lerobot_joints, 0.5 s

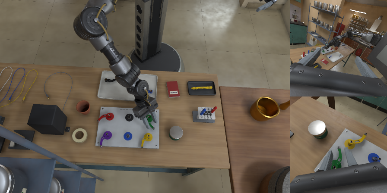R joints 78 65 -120 86 -13 -16 -84, 589 -539 48, 61 -3 -79, 11 -99 13, 38. L joints 53 43 -43 115 -41 27 -102, 465 67 392, -9 -99 -7, -99 8 13, 110. Torso joints 798. Camera 802 -781 987, -33 29 -90, 59 81 4
{"right_j1.pos": 78.2, "right_j2.pos": 64.8, "right_j3.pos": -120.2, "right_j4.pos": 85.6, "right_j5.pos": -13.3, "right_j6.pos": -16.5, "right_j7.pos": -83.6, "right_grip.pos": 34, "left_j1.pos": 52.9, "left_j2.pos": 43.5, "left_j3.pos": -43.4, "left_j4.pos": 115.5, "left_j5.pos": -41.2, "left_j6.pos": 27.4, "left_j7.pos": -102.2, "left_grip.pos": 100, "t1.pos": 798.3}

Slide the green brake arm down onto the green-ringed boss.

{"right_j1.pos": 88.3, "right_j2.pos": 77.0, "right_j3.pos": -116.5, "right_j4.pos": 107.8, "right_j5.pos": -27.7, "right_j6.pos": -25.9, "right_j7.pos": -81.3, "right_grip.pos": 34, "left_j1.pos": 52.9, "left_j2.pos": 43.5, "left_j3.pos": -43.4, "left_j4.pos": 115.5, "left_j5.pos": -41.2, "left_j6.pos": 27.4, "left_j7.pos": -102.2, "left_grip.pos": 100, "t1.pos": 798.3}
